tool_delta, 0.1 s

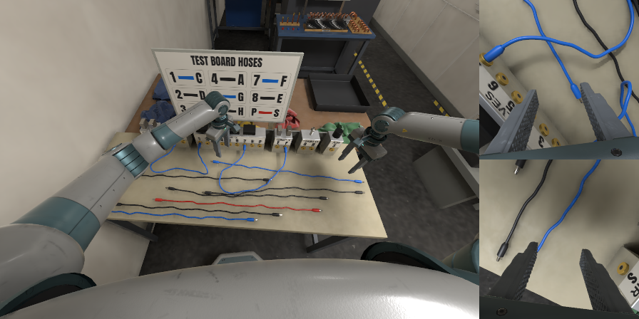R 468 659 414, -1 100 0, -30 0 95, 60. L -79 662 500, 0 100 0, -50 0 -87, 60. Base. Head -5 56. Camera 763, 0 83 56, 100 0 0

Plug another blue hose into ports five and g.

R455462512500499530500 L482517510499500471500 B500500500
